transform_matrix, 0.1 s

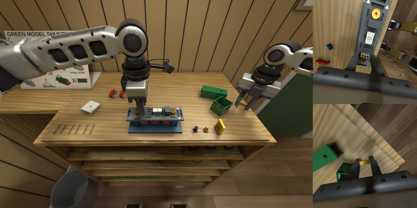R 457 -355 53, 0 1 -100, -58 -81 -1, 29. L 389 48 111, 0 -1 -100, -100 -1 0, 35. Base. Head 0 45. Camera 121 0 393, 71 0 -71, 0 -100 0
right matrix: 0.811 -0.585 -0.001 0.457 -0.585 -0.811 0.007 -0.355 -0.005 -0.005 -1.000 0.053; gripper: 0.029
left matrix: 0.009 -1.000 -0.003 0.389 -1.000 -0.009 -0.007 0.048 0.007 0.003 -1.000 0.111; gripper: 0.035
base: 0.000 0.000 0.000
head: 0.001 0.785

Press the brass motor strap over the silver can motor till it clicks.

right matrix: 0.757 -0.653 -0.001 0.452 -0.653 -0.757 -0.002 -0.327 0.001 0.002 -1.000 0.097; gripper: 0.017
left matrix: -0.035 -0.999 -0.003 0.397 -0.999 0.035 -0.007 0.059 0.007 0.003 -1.000 0.125
